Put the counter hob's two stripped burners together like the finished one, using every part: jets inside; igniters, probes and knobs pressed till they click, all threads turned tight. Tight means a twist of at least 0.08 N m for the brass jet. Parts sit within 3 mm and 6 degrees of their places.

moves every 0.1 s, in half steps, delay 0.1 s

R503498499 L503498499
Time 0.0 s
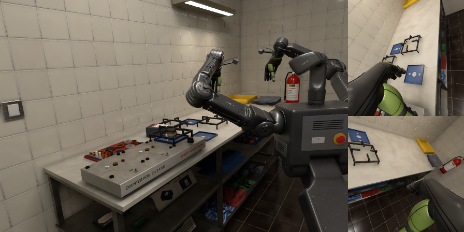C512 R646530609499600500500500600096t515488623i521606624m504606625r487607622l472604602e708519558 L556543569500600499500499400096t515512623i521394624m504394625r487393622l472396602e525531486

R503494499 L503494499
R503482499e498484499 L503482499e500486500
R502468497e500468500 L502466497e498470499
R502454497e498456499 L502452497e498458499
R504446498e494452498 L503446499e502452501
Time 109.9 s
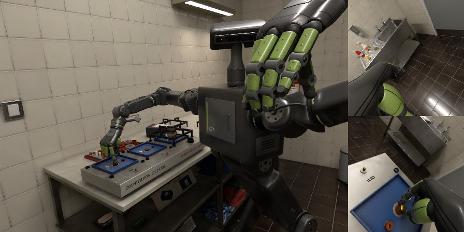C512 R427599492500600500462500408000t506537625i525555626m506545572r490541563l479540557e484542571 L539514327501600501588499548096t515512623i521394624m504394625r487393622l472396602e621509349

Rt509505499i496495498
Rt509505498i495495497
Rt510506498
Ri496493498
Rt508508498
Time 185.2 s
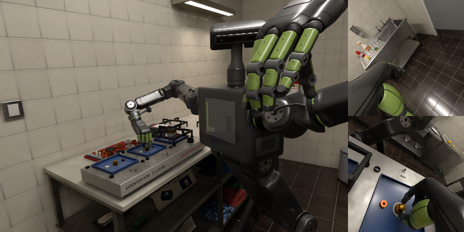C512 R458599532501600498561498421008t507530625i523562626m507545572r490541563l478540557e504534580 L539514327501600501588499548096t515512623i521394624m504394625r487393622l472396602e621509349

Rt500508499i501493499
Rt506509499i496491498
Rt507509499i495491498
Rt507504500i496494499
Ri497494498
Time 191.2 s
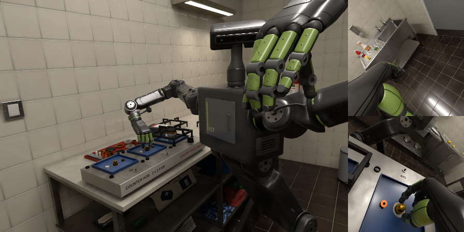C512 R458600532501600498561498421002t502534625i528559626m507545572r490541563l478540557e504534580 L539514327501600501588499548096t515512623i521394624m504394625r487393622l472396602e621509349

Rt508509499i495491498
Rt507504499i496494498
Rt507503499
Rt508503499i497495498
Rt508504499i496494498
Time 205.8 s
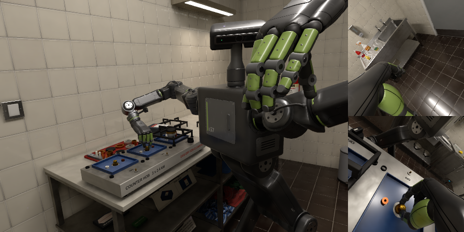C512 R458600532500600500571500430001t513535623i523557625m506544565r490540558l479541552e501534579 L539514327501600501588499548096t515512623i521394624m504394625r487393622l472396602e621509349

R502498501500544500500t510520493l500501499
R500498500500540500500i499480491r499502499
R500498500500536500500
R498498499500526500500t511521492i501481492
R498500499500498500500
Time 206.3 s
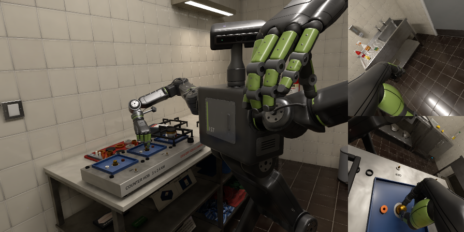C512 R459600533500600500538500408003t513534624i516558625m506545563r490542556l478542551e511530581 L539514327501600501588499547096t515512623i521394624m504394625r487393622l472396602e621509349

hold
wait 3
Rt510519493i503483494r500501499
Rt505509498i501492498
Rt500499500i500501500r500499500
Rt500497500i500502500r500499500
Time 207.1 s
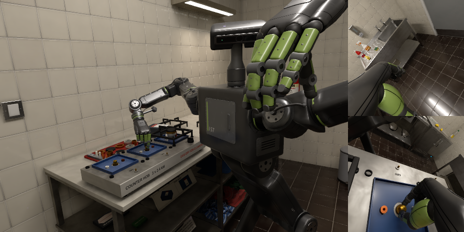C512 R459600533500600500542500409004t513533624i516559625m506545563r490542556l478542551e510531581 L539514327501600501588499548096t515512623i521394624m504394625r487393622l472396602e621509349

Rt500496500i499504500
R500498500t501494500i499506500m500500502r500500503l500499501
Ri499506500m500499507r500499504l501498505
Rt501498501m500499505r500499507l500499504
Rm500497505l500499502
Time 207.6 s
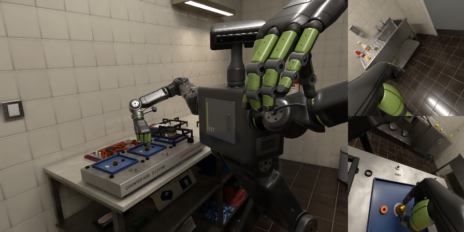C512 R459600533500600500541500409014t514526624i515566625m506544567r490541559l479540554e510531581 L539514327501600501588499548096t515512623i521394624m504394625r487393622l472396602e621509349

Rm500498504r500500504l501498503
Rr500500502
Rm500500502r500500502
R498498499m500501502r500500502l500500502
R497484501
R496466500
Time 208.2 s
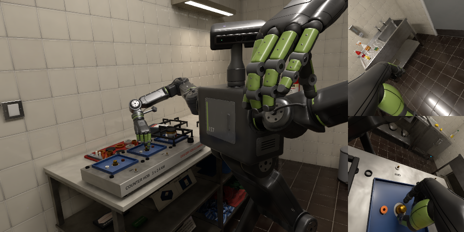C512 R459599533500600500541500409013t514527625i515567625m506542572r490540566l479538558e510531581 L539514327501600501588499548096t515512623i521394624m504394625r487393622l472396602e621509349

R486460503500510500500m500501501l500501501
R474466507500522500500m500501501
R457478511500532500500m500501501
R441490514500536500500m500501501
R432500518500536500500
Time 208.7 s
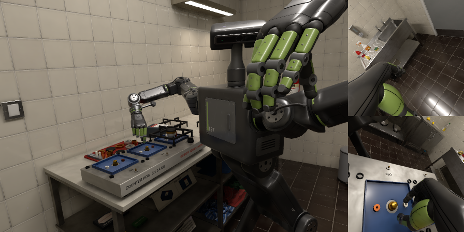C512 R453591534500600500528500404013t514527625i515567625m506543573r490540566l479539560e511530581 L539514327501600501588499548096t515512623i521394624m504394625r487393622l472396602e621509349

R429506518500536500500
R429508518500536500500
R429508518502538501500
R430508517502538501500
R430508517502538501500
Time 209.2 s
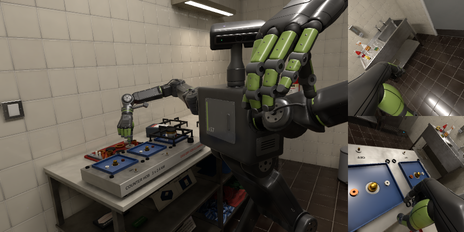C512 R433593540501600500491500400014t514527625i515567625m506544574r490540566l479539560e502533579 L539514327501600501588499548096t515512623i521394624m504394625r487393622l472396602e621509349

R430508517500536500500
R430508520499536502500
R430510520501536503500
R432510518502538501500
R430508517502538501500
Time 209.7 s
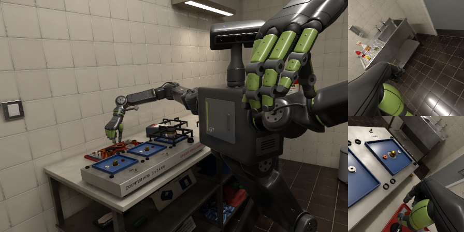C512 R414596545500600499458499409014t514527625i515567625m506544574r490540566l479539560e493537576 L539514327501600501588499547096t515512623i521394624m504394625r487393622l472396602e621509349

R430508517502536501500
R432510518502536501500
R433510516502536501500
R441510514501534503500
R453510510501530503500
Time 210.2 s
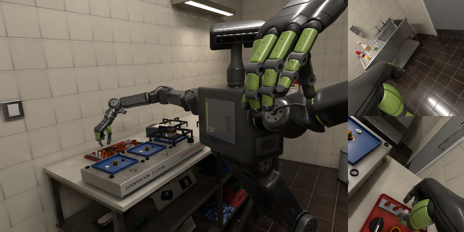C512 R396599550501600500430500428014t514527625i515567625m506544574r490540566l479539560e483543571 L539514327501600501588499548096t515512623i521394624m504394625r487393622l472396602e621509349

R469512508502520501500
R480514506500512500500
R489510502
hold
R500498500502500501500
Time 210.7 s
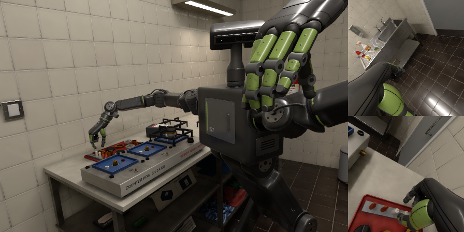C512 R389602551500600499421500439014t514527625i515567625m506544574r490540566l479539560e480545569 L539514327501600501588499548096t515512623i521394624m504394625r487393622l472396602e621509349

hold
hold
R503504499
R503512499
R503520499
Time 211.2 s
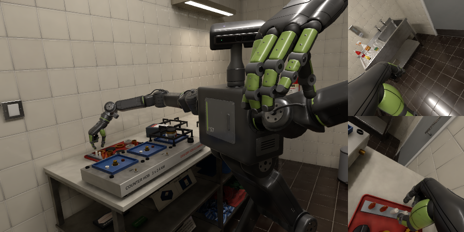C512 R389603552500600500421500439014t514527625i515567625m506544574r490540566l479539560e480545569 L539514327501600501588499548096t515512623i521394624m504394625r487393622l472396602e621509349

R500526500
R500528500
R501530498
R501524498
R503516499
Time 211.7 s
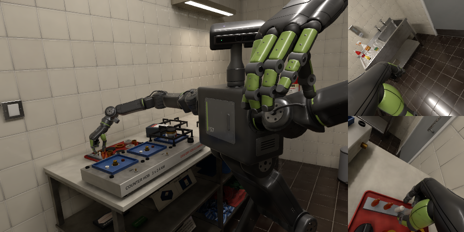C512 R389611552500600500421500439014t514527625i515567625m506544574r490540566l479539560e479547568 L539514327501600501588499548096t515512623i521394624m504394625r487393622l472396602e621509349

R502508501
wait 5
R501496498
hold
R503496499
hold
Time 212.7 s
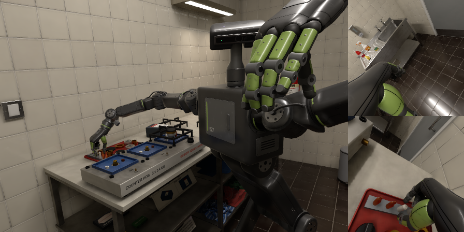C512 R389612552500600500421500439014t514527625i515567625m506544574r490540566l479539560e479547568 L539514327501600501588499548096t515512623i521394624m504394625r487393622l472396602e621509349

hold
Rt501507500i501495500
hold
Rt500506500i500495500
Rt500506500i500495500
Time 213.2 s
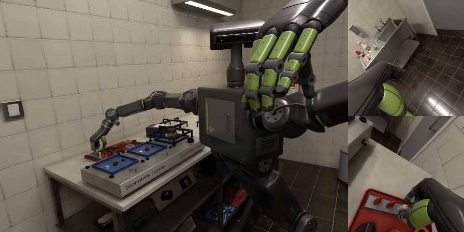C512 R389612552500600500421500439005t515533625i516563626m506544574r490540566l479539560e479547568 L539514327501600501588499548096t515512623i521394624m504394625r487393622l472396602e621509349

Rt500506500i500495500
Rt500506500i501494500
Rt500503499i500497499
Rt500507497i501493497m500500499r500500498l500500499
Rt501511496i502489496m500500497r500500497l501500497
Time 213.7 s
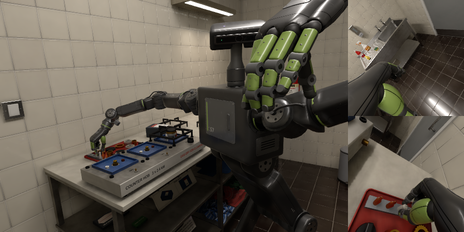C512 R389612552500600500421500439000t515536625i516560626m506544574r490540566l479539559e479547568 L539514327501600501588499548096t515512623i521394624m504394625r487393622l472396602e621509349

Rt501512495i502488496
Rt501512496m500500497r500500497l501501497
Rm500500497r500500497
Rm500500497l500500498
Rm500500497r500500497l500500498
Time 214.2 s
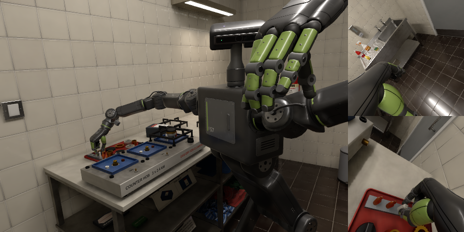C512 R389612552500600500421500439000t515537624i516559625m507544569r490540561l479540555e479547568 L539514327501600501588499548096t515512623i521394624m504394625r487393622l472396602e621509349

hold
R501492498m500500497r500501497l500501498
R501474498
R501452498
R502430497m500500497r500501498l500501498
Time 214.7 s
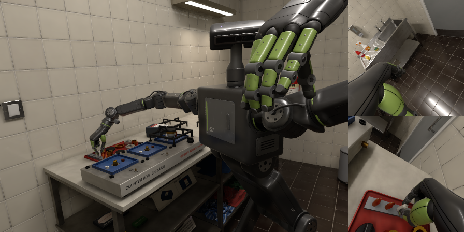C512 R389609552500600500421500439000t515537624i516559625m507544566r490541558l479541553e479546568 L539514327501600501588499548096t515512623i521394624m504394625r487393622l472396602e621509349

R508422484500498500500
R522434455500494500500
R535454427500490500500m500501499r499501499
R542470408500490500500
R544478405500490500500
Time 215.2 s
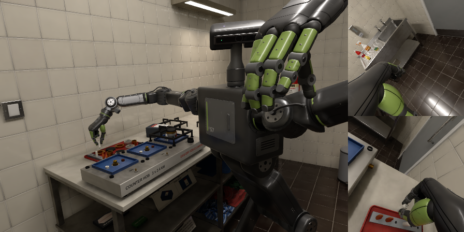C512 R396593538500600500425500434000t515537624i516559625m507545563r490542556l478542551e485541572 L539514327501600501588499548096t515512623i521394624m504394625r487393622l472396602e621509349

R545482403500490500500
R544482405500490500500
R544484405498490499500
R544486405498490499500
R541486403498490499500
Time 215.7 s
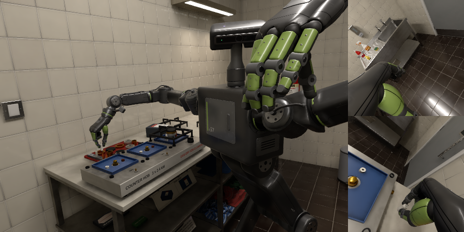C512 R408589513500600500431500428000t515537624i516559625m507545563r490542556l478542551e485541572 L539514327501600501588499548096t515512623i521394624m504394625r487393622l472396602e621509349

R539488402500490500500
R538490401500490500500
R538492408498490499500
R538502422498490499500
R534512443500492500500e481506488
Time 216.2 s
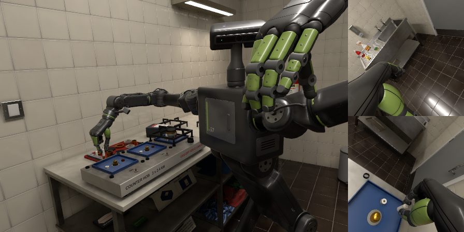C512 R418587488500600500438500422000t515537624i516559625m507545563r490543556l478542551e478545567 L539514327501600501588499548096t515512623i521394624m504394625r487393622l472396602e621509349

R523522467500494500500e491500496
R511522486
hold
R502504501
hold
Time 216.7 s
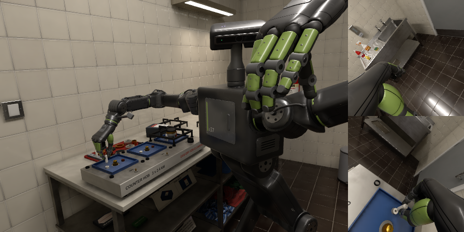C512 R421592483500600500440500420000t515537624i516559625m507545563r490543556l478542551e476545566 L539514327501600501588499547096t515512623i521394624m504394625r487393622l472396602e621509349

hold
hold
hold
R501498503
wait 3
R499502502499500502500
R501506503496500502500
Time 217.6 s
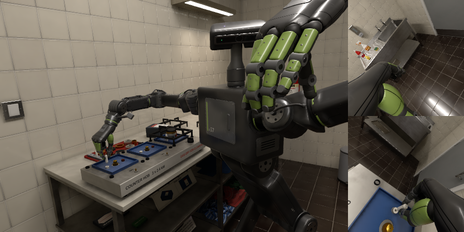C512 R421592484500600500440500420000t515537624i516559625m507545563r490543556l478542551e477545566 L539514327501600501588499548096t515512623i521394624m504394625r487393622l472396602e621509349

R502508501496500502500
R502506501496500502500
R502506501498500503500
R502506501
R501506498
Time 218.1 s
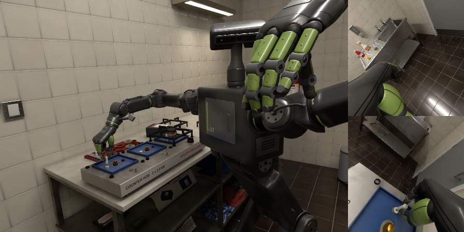C512 R421594484497600498440497420000t515537624i516559625m507545563r490543556l478542551e478545567 L539514327501600501588499547096t515512623i521394624m504394625r487393622l472396602e621509349

R500506500
R500508500
R500510500
R500508500
R502506501
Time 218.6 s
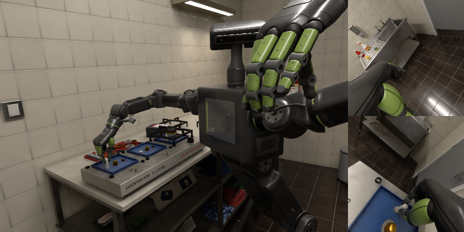C512 R421596484497600498440497420000t515537624i516559625m507545563r490543556l478542551e478545567 L539514327501600501588499548096t515512623i521394624m504394625r487393622l472396602e621509349

hold
hold
hold
R500504500t503514495i503485494
R502508501t503517494i503482493
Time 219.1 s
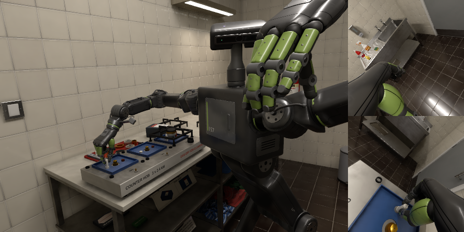C512 R421597484497600498440496420000t515537624i516559625m507545563r490543556l478542551e478545567 L539514327501600501588499548096t515512623i521394624m504394625r487393622l472396602e621509349

R502512501
R502514504t503518493
R501516503
R501518503r500501500
Rt502517494
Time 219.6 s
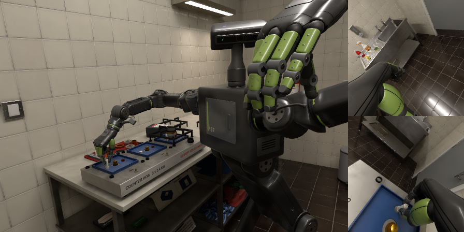C512 R421597484496600497440495420000t516538624i516559625m507545563r490543556l478542551e478545567 L540514327501600501588499548096t515512623i521394624m504394625r487393622l472396602e621509349

hold
R503518502
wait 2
R501512503
R498506503
R498502503
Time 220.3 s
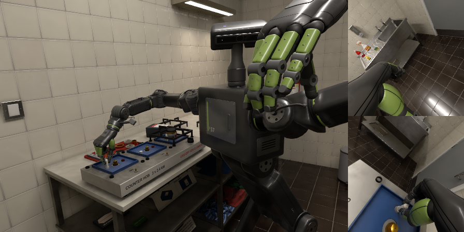C512 R421597484497600497440496420000t515538624i516559625m507545563r490543556l478542551e478545567 L539514327501600501588499548096t515512623i521394624m504394625r487393622l472396602e621509349

R499498502
R499498502
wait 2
R499498502
R499496502
hold
R499496502
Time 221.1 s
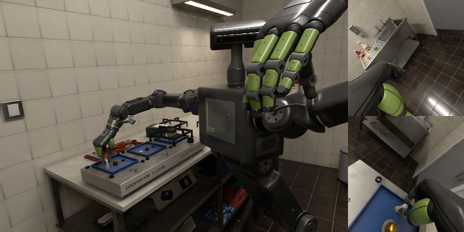C512 R421597484497600498440497420000t516537624i516559625m507545563r490543556l478542551e478546567 L539514327501600501588499548096t515512623i521394624m504394625r487393622l472396602e621509349

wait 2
Rt501509497i502491497
Rt499500500i500499500
Rt500498500i500502500
Rt500496500i499504500
Rt500491500i499508500m500500502r500499502l500499501
Rm500498506r500500504l501497503
Ri500503500m500499504r500499504l501498505
Rt499498500m499499507l500499503
